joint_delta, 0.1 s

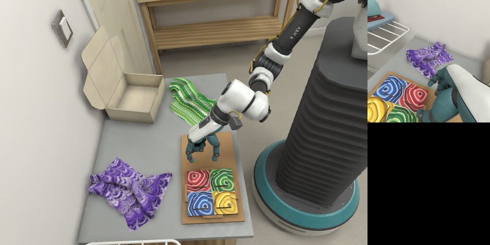R joints 5 24 112 -4 -83 74, 473 -394 914, 32 16 -93, 46 -89 1, 35, tips 15 12 124, 15 82 126, 6 43 74, -10 40 66, -21 39 59. Torso joints 375. Base. Camera 820 -206 1602, -51 -35 -78, -44 89 -11

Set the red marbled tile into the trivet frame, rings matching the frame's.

R479531562525454518499t500500500i500500500m500500500r500500499l501500500 B500500500
